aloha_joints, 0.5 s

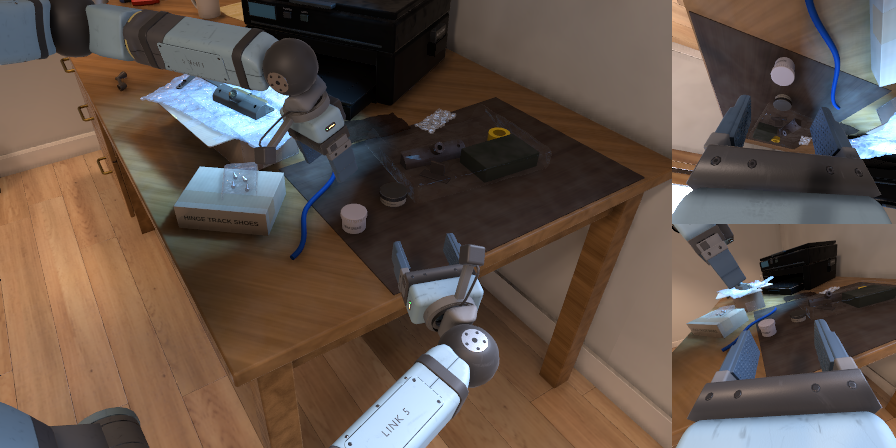R joints 29 -1 -17 63 -73 57 -94, 709 -11 90, 32 94 14, 95 -32 0, 69. L joints 72 37 -81 95 -118 78 -114, 666 189 155, 29 -4 -96, -12 99 -8, 75. Torso joints 274. Camera 316 -464 627, 37 68 -63, 86 -50 -3
[1.252, 0.644, -1.419, 1.656, -2.054, 1.353, -1.984, 0.79, 0.499, -0.010, -0.292, 1.101, -1.282, 0.986, -1.645, 0.73, 0.274]

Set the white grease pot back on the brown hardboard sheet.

done
